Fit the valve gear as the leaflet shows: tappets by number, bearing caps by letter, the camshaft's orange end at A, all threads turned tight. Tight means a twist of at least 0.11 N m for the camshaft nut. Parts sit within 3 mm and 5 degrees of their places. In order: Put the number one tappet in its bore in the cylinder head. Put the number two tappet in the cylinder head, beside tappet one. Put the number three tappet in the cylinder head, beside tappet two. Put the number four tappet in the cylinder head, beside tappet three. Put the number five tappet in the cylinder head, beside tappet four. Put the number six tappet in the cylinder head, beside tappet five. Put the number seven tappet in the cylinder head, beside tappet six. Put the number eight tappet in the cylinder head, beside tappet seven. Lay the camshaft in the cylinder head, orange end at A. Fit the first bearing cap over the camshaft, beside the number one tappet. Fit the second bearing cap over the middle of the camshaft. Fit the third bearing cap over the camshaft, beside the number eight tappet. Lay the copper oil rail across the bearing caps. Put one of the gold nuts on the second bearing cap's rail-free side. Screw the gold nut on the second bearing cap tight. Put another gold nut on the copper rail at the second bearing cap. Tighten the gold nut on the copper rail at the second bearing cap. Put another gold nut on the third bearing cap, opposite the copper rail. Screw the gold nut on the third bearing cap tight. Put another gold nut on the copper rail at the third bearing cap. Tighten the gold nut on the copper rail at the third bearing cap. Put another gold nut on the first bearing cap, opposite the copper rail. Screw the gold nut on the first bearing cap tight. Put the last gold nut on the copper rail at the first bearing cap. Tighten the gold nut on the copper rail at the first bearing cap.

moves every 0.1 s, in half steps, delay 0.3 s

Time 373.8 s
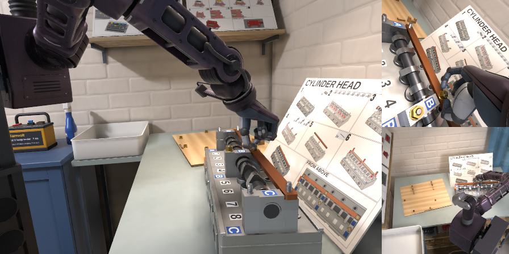C513 R534542379500600500586500551005t505527590i524550592m506538558r492534553l482533547e464462343

Ri497495498
Rt506505498i497495497
Rt507505497
Ri496495497
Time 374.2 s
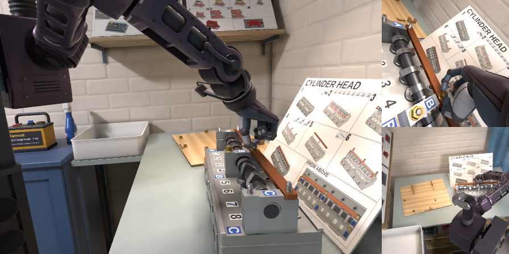C513 R534542379500600500586500551000t507529591i522547592m506538558r492534553l482533547e464462343

Rt507505497
Ri497494497
Rt505506497i498494497
Rt505506497
